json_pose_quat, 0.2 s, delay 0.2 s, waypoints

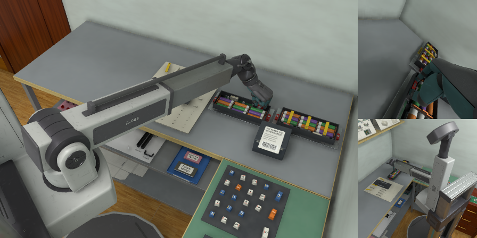R 861 -24 35, 1 0 -100, 44 -90 1, 6, tips 16 28 122, 16 65 123, 7 33 73, -8 29 66, -17 30 58. Base. Camera -8 -618 1030, 40 55 -73, 80 -60 -2
{"arm": {"position": [0.861, -0.024, 0.035], "rotation": [0.003, 0.974, 0.227, 0.006], "gripper": 0.006, "thumb": [0.016, 0.028, 0.122], "index": [0.016, 0.065, 0.123], "middle": [0.007, 0.033, 0.073], "ring": [-0.008, 0.029, 0.066], "little": [-0.017, 0.030, 0.058]}, "base": [0.000, 0.000, 0.000]}

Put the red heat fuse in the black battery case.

{"arm": {"position": [0.861, -0.024, 0.032], "gripper": 0.000, "thumb": [0.016, 0.036, 0.120], "index": [0.016, 0.060, 0.122], "middle": [0.006, 0.032, 0.072], "ring": [-0.008, 0.029, 0.064], "little": [-0.016, 0.031, 0.060]}}
